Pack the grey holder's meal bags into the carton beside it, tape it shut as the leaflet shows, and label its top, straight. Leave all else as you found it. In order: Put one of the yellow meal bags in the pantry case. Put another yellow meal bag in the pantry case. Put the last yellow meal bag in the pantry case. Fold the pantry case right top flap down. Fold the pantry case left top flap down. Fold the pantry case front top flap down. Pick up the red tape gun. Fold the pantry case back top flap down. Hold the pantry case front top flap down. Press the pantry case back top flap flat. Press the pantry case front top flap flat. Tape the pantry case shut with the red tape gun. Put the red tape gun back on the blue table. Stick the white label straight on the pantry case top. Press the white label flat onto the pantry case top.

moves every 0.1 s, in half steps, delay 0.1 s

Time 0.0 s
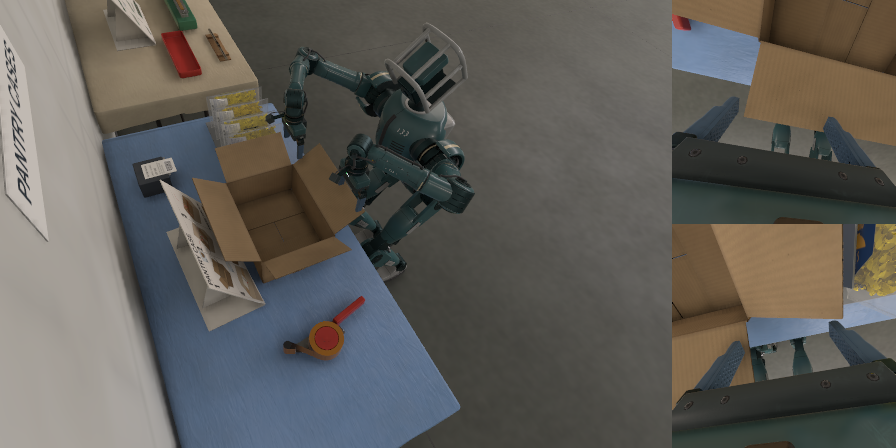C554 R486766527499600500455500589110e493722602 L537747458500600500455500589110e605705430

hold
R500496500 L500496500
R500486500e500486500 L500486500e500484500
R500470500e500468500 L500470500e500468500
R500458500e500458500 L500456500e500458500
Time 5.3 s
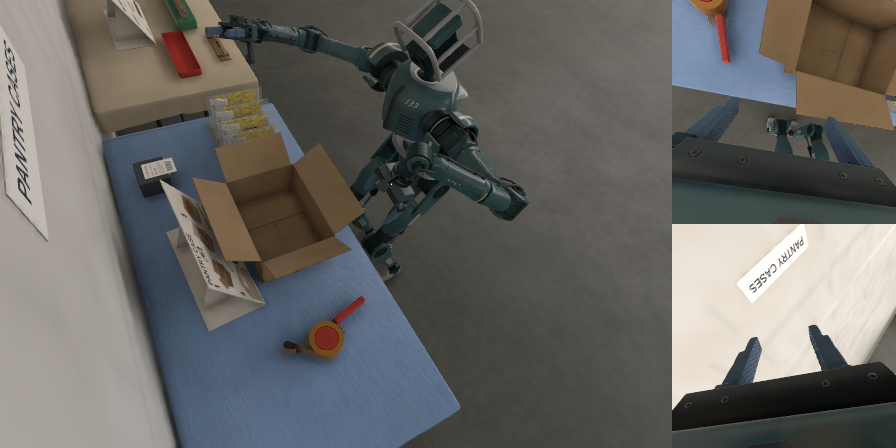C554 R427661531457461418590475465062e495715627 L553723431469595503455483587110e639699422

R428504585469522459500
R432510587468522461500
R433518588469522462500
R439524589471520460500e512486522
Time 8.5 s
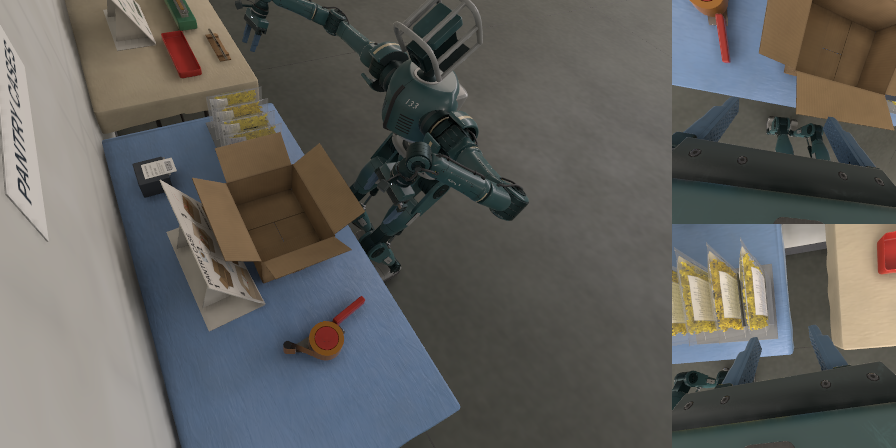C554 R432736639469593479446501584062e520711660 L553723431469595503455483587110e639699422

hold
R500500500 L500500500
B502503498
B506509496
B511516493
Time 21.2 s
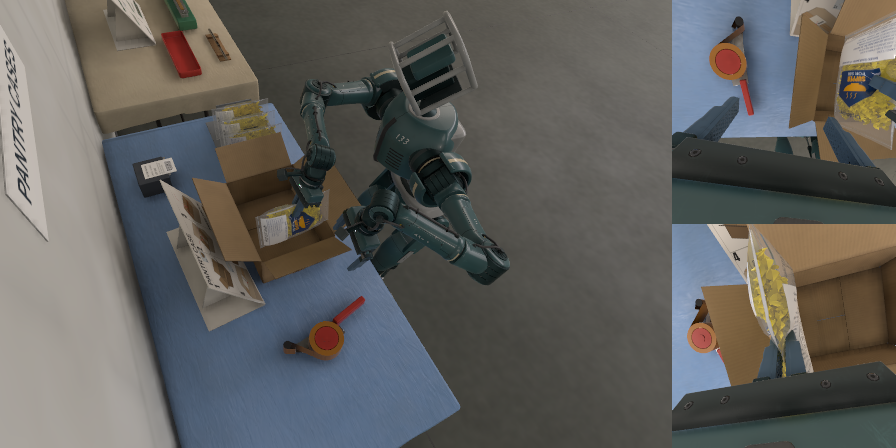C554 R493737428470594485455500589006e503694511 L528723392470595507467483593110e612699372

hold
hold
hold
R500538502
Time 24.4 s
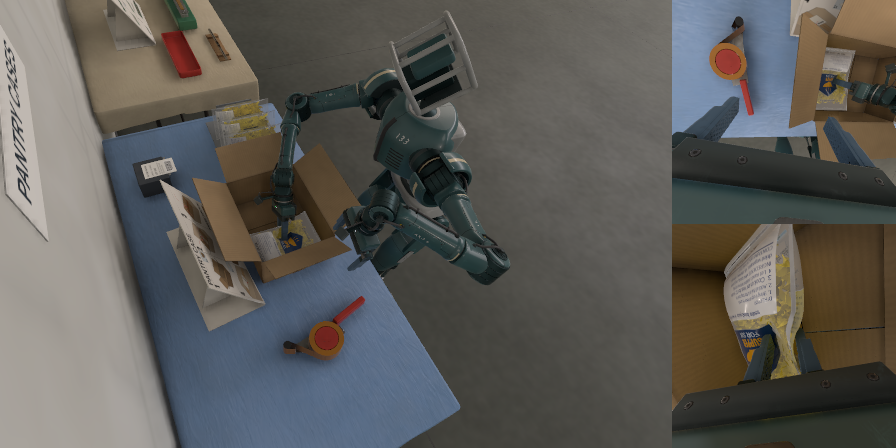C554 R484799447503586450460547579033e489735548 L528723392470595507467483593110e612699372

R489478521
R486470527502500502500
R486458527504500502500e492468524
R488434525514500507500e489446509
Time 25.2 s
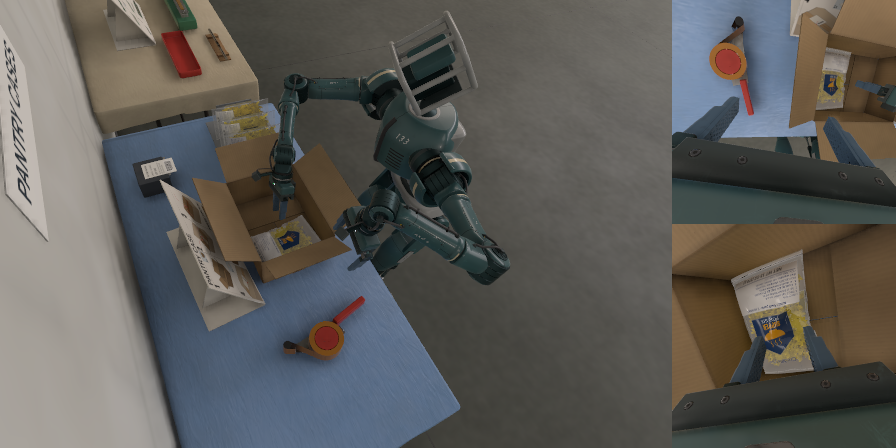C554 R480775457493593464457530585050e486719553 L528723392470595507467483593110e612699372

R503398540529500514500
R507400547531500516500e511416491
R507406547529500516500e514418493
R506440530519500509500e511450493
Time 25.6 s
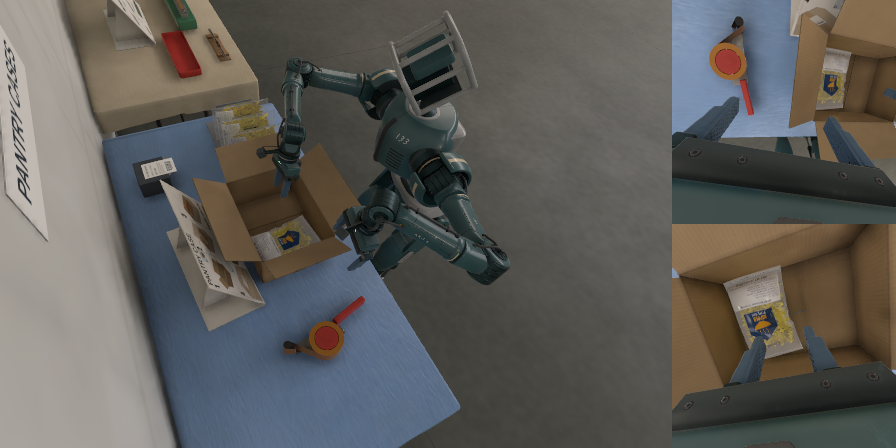C554 R480753466481597484455506589050e488702551 L528723392470595507467483593110e612699372

R503480510
hold
hold
R483498549500500502512
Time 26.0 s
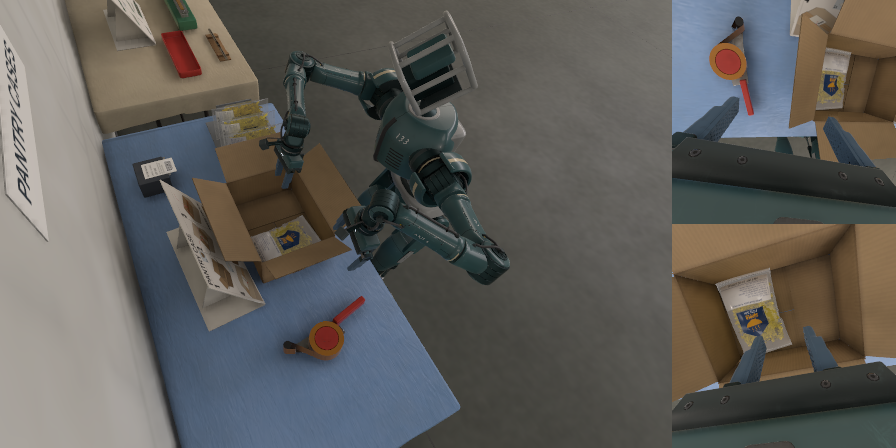C554 R480748469479597489455500589050e489695550 L528723392470595507467483593110e612699372

R467496600498500504500
R460494624498500504500
R462496622498500504500e522508620
R464496616e531508612
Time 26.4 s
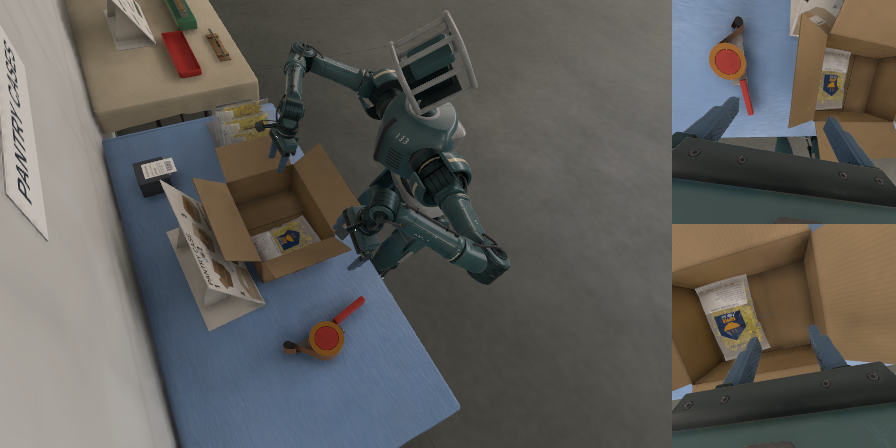C554 R473747489476596488455500589062e489697568 L528723393470595507467483593110e612699372

R462496620500502502500e539512611
R462496622500502504500
R462496620500500504500
R462496620500500504500
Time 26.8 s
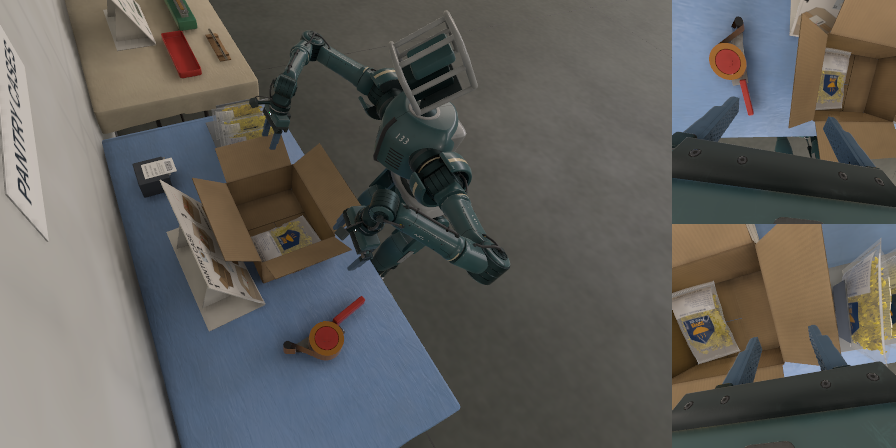C554 R465746514474596487455500590062e497700592 L528723392470595507467483593110e612699372

R462496620500502504500
R462496618500502504500
R462496618500500504500
R460496620498500504500e559514552
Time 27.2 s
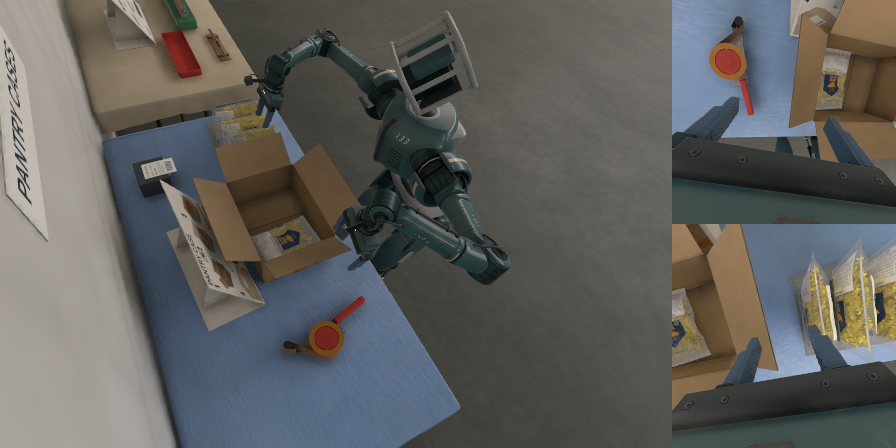C554 R456745540471595486456500590062e509705609 L528723392470595507467483593110e612699372

R462496620498502504500
R462496618500502504500
R462502618500502504500
R465518610
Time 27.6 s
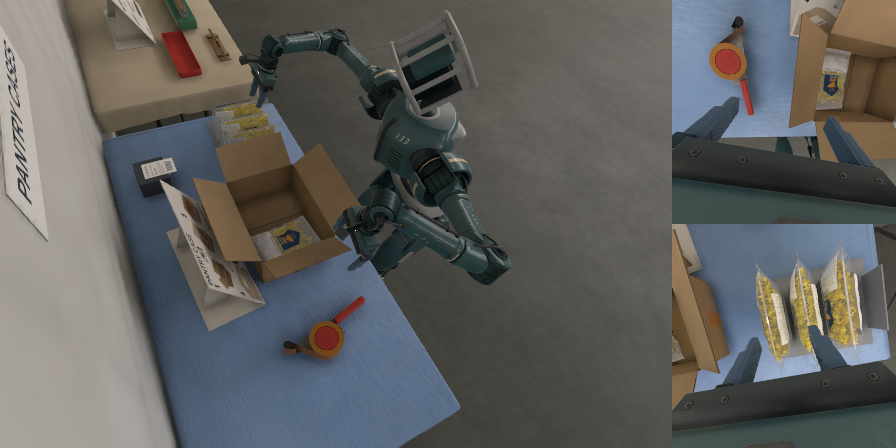C554 R447744566469594484456501590062e521709619 L528723392470595507467483593110e612699372

R467534608500500504500
R467550602500500504500
R472558590500502504500
R482540555
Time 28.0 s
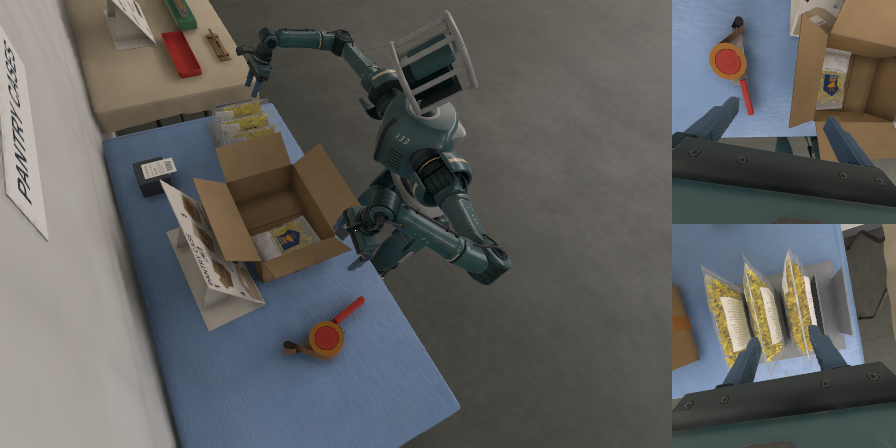C554 R439753588467593483456501590062e527712623 L528723392470595507467483593110e612699372

hold
hold
hold
R488532495
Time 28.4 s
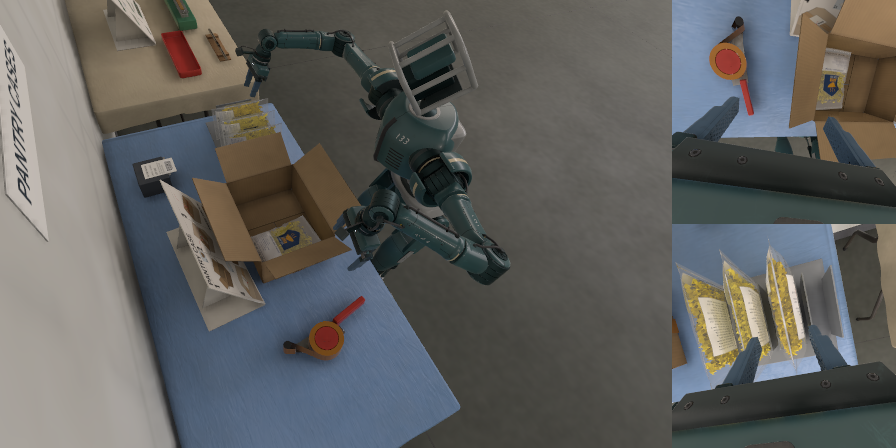C554 R438756592467593483457501590062e528713624 L528723392470595507467483593110e612699372

R479562491
R473576488
R475572490
R477566490e475502484 Le502500500
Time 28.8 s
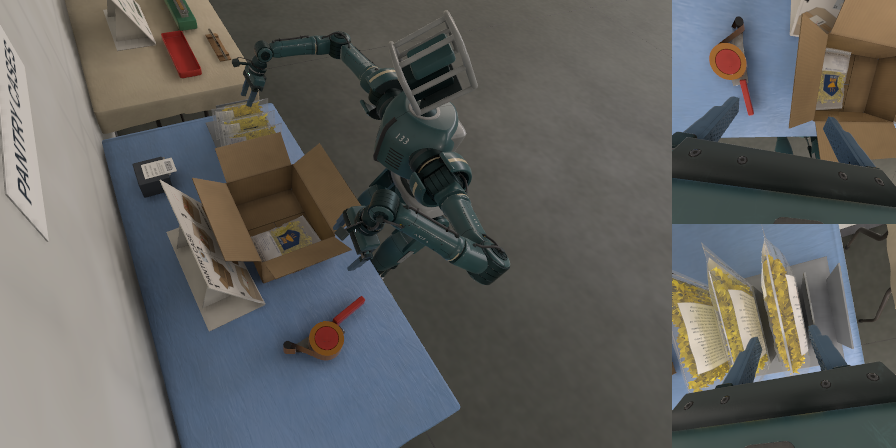C554 R433769590467593483457501590062e525714622 L528723392470595507467483593110e612699372

R479560491
R479552491
R484546493
R490526495
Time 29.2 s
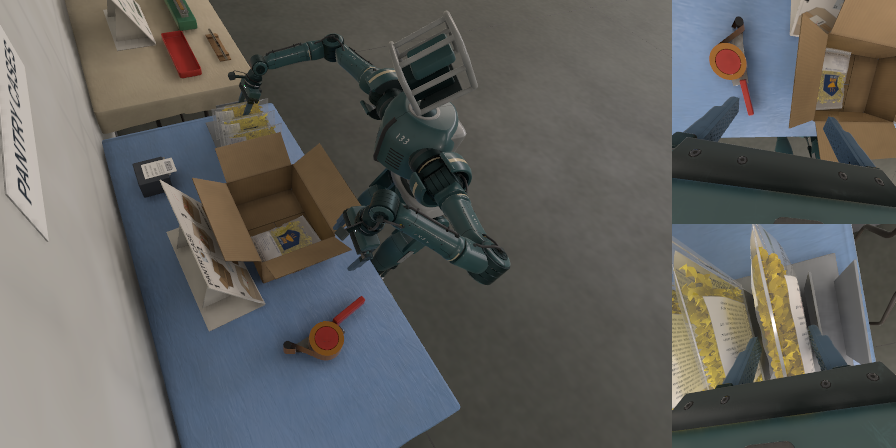C554 R429781588467593483457501590062e519715619 L528723392470595507467483593110e612699372

hold
R500500502
hold
R500500500502500500460
R500500500502500500460
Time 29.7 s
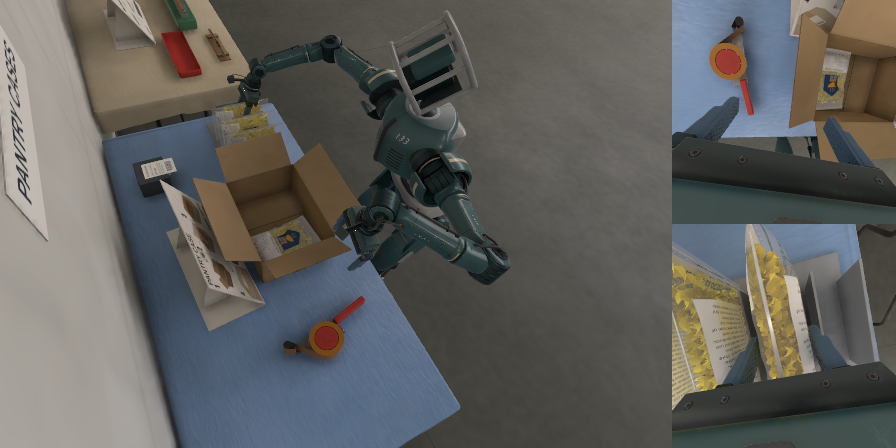C554 R428784588467593483457501590062e517716617 L528723392470595507467483593110e612698372

R500500500500500500460
R500500500500500500490
R500500500500500500490
R500500500500500500490
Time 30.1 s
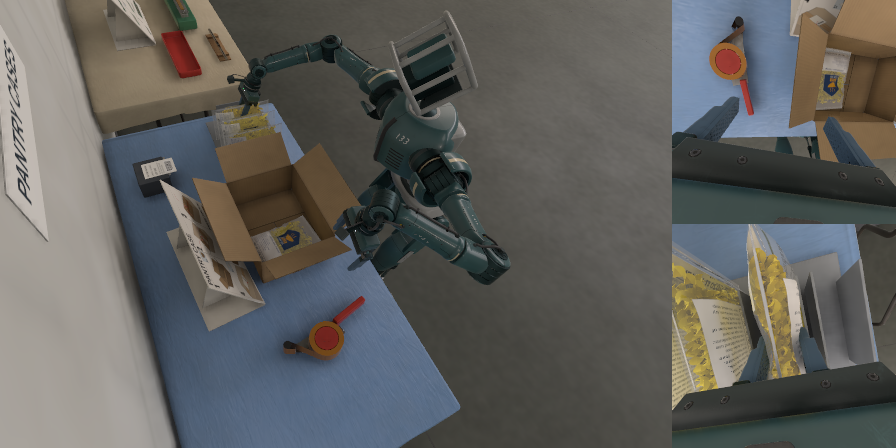C554 R428784588467593484457500590038e517716617 L528723392470595507467483593110e612698372

R500500500500500500490
R500500500500500500490
R500500500500500500490
R500500500500500500490
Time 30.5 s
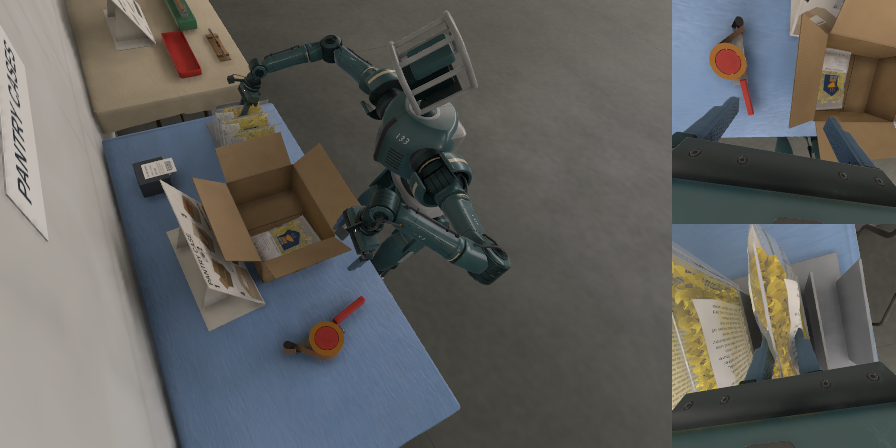C554 R428784588467593484457500590024e517716617 L528723392470595507467483593110e612699372

hold
R500498500500500500494
hold
hold
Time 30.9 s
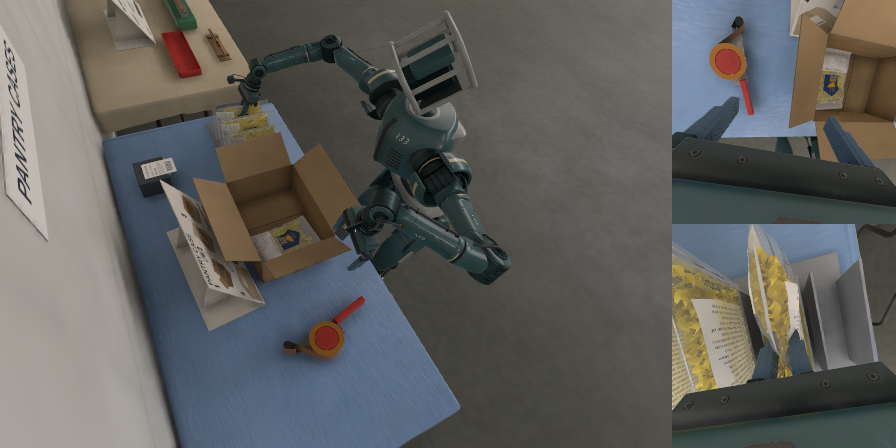C554 R428784588467593484457500590015e517716617 L528723392470595507467483593110e612699372

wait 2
R500498500500500502496
R500498500500500502508
R500498500500500500490
R500498500500500500497
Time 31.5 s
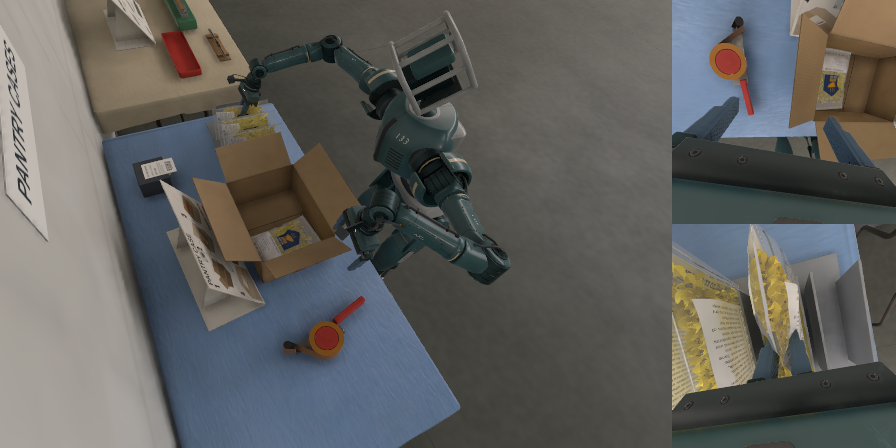C554 R428784588466593484456500590013e517716617 L528723392470595507467483593110e612699372

R500498500498500500503
hold
R500500500500500500500
hold
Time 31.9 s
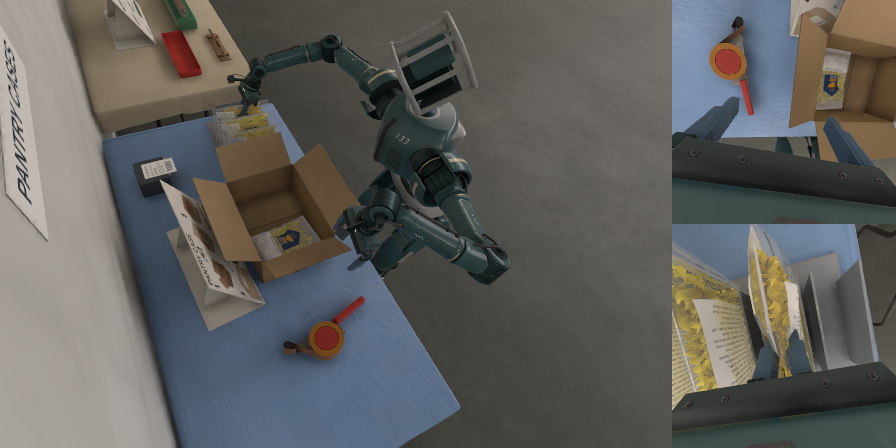C554 R428783588466593483457500590014e517716617 L528723392470595507467483593110e612698372

hold
R500490500500500500496
R500482500
R502470500
R502458500
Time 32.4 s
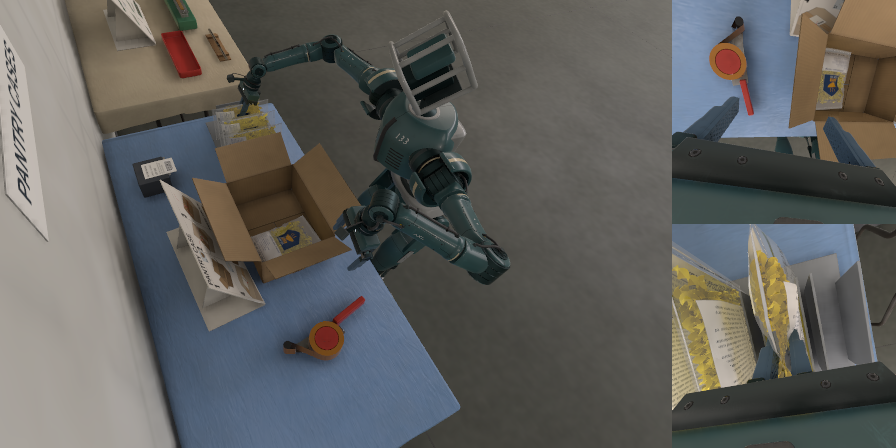C554 R428782588467593484456500590014e518715617 L528723392470595507467483593110e612699372

R502432500
R502408498500500500497
R502396500500500500497
R504394502500500500497
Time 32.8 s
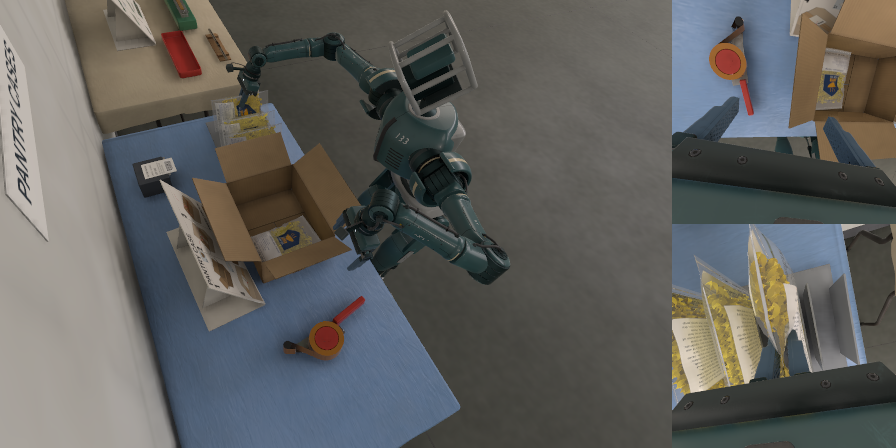C554 R428769588467593484457500590011e519713619 L528723392470595507467483593110e612698372

R508390503
R510386503498500500500
R510384501e491472491
R512390495500498500497e489468489
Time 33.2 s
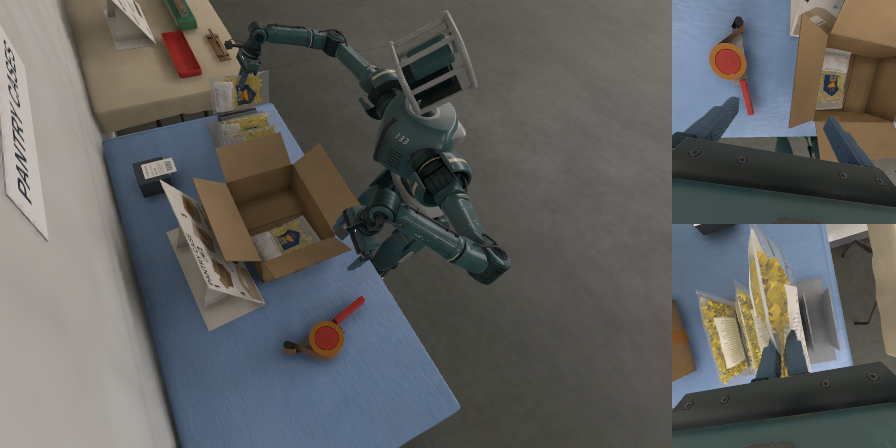C554 R430745589466593483457501590009e519710619 L528723392470595507467483593110e612698372

R516404477
R519428455
R525456425500500498500
R528478404
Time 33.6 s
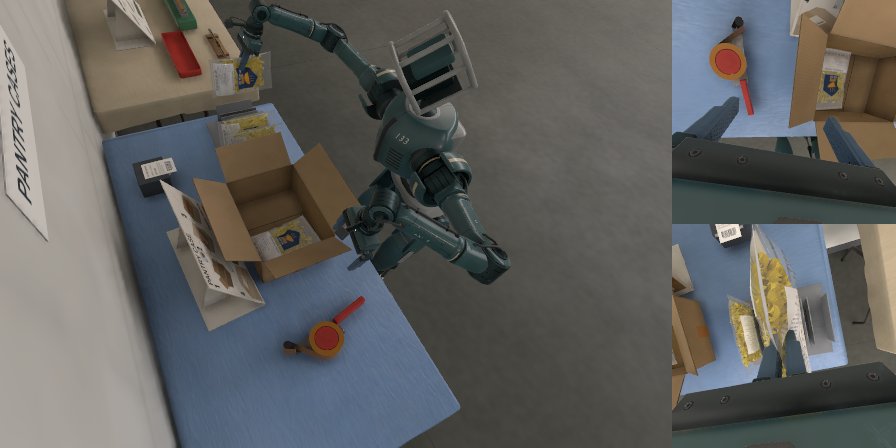C554 R433725584466593483456500590007e517704616 L528723392470595507467483593110e612698372

R531492390
R534498384e477484478
R534500382500498498500e476480474
R534498382e468480466
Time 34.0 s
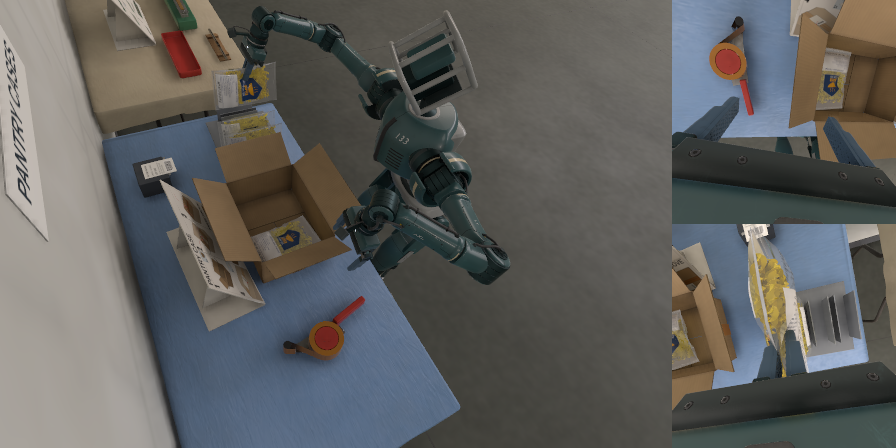C554 R440723562467593484457500590006e513702613 L528723392470595507467483593110e612699372

R534498380e463478457
R534500382e461478451
R534500382500498498500e460478445
R532500384e460474437
